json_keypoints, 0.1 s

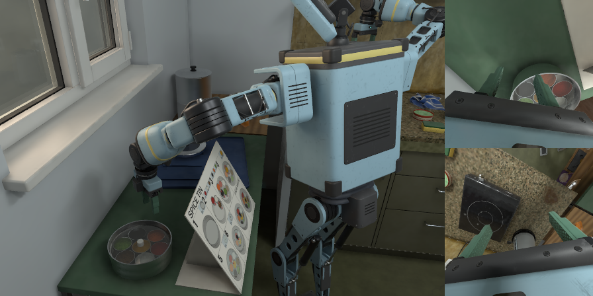R 354 -507 455, 0 0 -100, 0 100 0, 110. L 133 662 108, 0 0 -100, -99 -13 0, 60. Base. Camera -797 912 832, 77 -43 -48, -49 -87 0
{"right": {"points": [353.7, -507.0, 574.9, 353.6, -572.1, 454.9, 353.9, -442.1, 454.8]}, "left": {"points": [132.7, 661.6, 228.2, 93.1, 656.5, 108.2, 172.1, 666.7, 108.1]}, "base": [0.0, 0.0, 0.000]}

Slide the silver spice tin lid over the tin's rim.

{"right": {"points": [353.7, -507.2, 574.8, 353.5, -572.2, 454.8, 353.9, -442.2, 454.8]}, "left": {"points": [176.4, 629.9, 228.2, 136.9, 624.6, 108.2, 215.9, 634.7, 108.1]}, "base": [-0.1, 0.1, 0.000]}
